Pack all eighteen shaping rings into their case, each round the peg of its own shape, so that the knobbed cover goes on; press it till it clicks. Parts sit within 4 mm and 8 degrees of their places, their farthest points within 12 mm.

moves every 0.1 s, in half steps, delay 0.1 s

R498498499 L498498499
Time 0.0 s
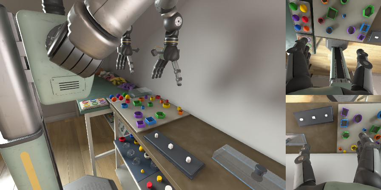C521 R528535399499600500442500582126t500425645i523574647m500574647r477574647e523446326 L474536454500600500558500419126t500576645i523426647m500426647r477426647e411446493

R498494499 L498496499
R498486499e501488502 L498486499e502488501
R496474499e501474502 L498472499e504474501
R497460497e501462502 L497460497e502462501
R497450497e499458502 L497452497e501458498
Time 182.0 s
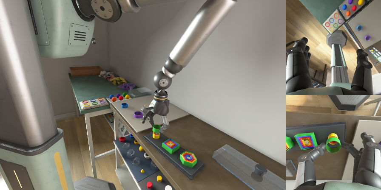C521 R519590380498600502438497578036t500472645i523578645m500526646r477584643e551459341 L405497472500600500597500476126t500576645i523426647m500426647r477426647e331408461

hold
hold
hold
hold
R497508499
R497518499
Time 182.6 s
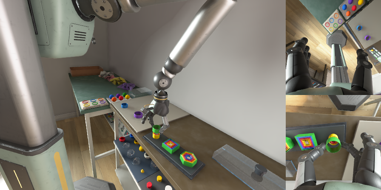C521 R519591380498600502438497578036t500472645i523578645m500526646r477584643e551459341 L405497472500600500597500476126t500576645i523426647m500426647r477426647e331408461

R497518499
R499516498
R499518498502500499500
R501520497
R499520498
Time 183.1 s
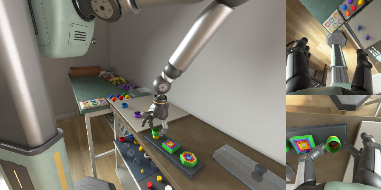C521 R519596380498600502438497578036t500472645i523578645m500526646r477584643e552463344 L405497472500600500597500476126t500576645i523426647m500426647r477426647e331408461

R497518499
R499512498
hold
hold
hold
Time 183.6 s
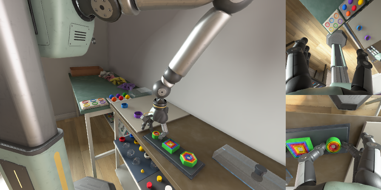C521 R519600380499600503438497578036t500473645i523578645m500526646r477584643e553465347 L405497472500600500597500476126t500576645i523426647m500426647r477426647e331408461

hold
Rt500504499m500493499r500502499
Rt500499500m500499500r500501500
R497498499m500501500
Rt500499500
Rt500499500m500501500r500499500
R499496498i500502499m500501500r500501500
R499480498t500495500i500506497m500505500r500503498
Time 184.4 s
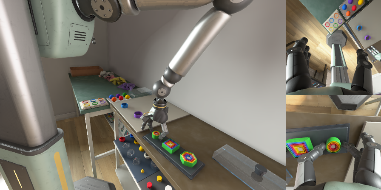C521 R519600380498600503438497578039t500471645i523578645m500528647r477584643e553465347 L405497472500600500597500476126t500576645i523426647m500426647r477426647e331408461

R498464504t500492500i500515492m500508500r500511493
R498458525t500490500i500517490m500509500r500512492
R498462549t500493500i500516490r500510493
R496470579499502498500i500511492r500506495
R493480603i500507494r500505496
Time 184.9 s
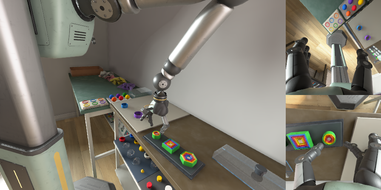C521 R519592385499600503438497578056t500462645i523595635m500536647r477595636e552462345 L405497471500600500597500476126t500576645i523426647m500426647r477426647e331408461

R485488610
R477492611i500502498r500506494
R468496604500502500500r500504496
R460496603i500501499r500504497
R452498598e493548610
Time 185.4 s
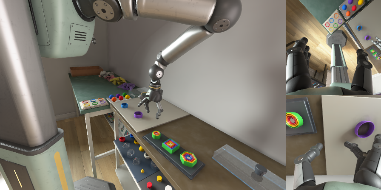C521 R515589414499600502439498579059t500461645i523602630m500538647r477599632e556477364 L405497472500600500597500476126t500576645i523426647m500426647r477426647e331408461

R442498595e484544615
R436498592500502500500
R428498583
R420498578
R413500571
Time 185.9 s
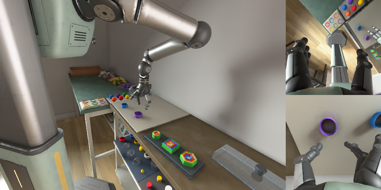C521 R500589439498600502440498580059t500461645i523602629m500538647r477603629e551489393 L405497472500600500597500476126t500576645i523426647m500426647r477426647e331408461

R407502566500500500500e444514613
R404502558500502500500e438492617
R418504546e440494594
R429508534
R453512519
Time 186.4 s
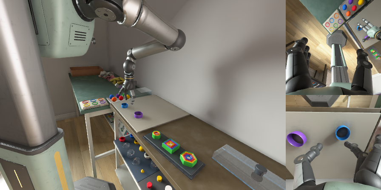C521 R477590457499600501440498580059t500461645i523602629m500538647r477603629e536492422 L404497472500600500597500476126t500576645i523426647m500426647r477426647e331407461

R474516507500502500500
R491512501
hold
R500500500
hold
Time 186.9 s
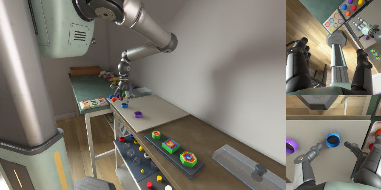C521 R470593460499600501441499581059t500461645i523602629m500538647r477603629e530495427 L404497472500600500597500476126t500576645i523426647m500426647r477426647e331407461

hold
hold
R501516497
R502532499
R502534499
R501528497
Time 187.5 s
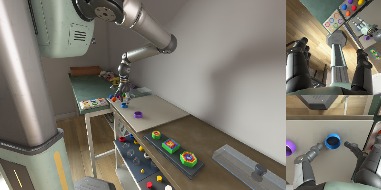C521 R470596460499600501441499581059t500461645i523602629m500538647r477603629e529497427 L404497472500600500597500476126t500576645i523426647m500426647r477426647e331408461

R498516497
hold
hold
R500498500501500502500
hold
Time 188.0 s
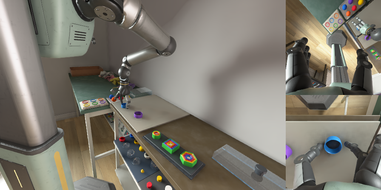C521 R470601460499600501441498581059t500461645i523602629m500538647r477603629e529499426 L404497472500600500597500476126t500576645i523426647m500426647r477426647e331408461

hold
hold
Rt500503500m500496500
Rt500505500m500495500
Rm500495500
Rt500505500m500495500
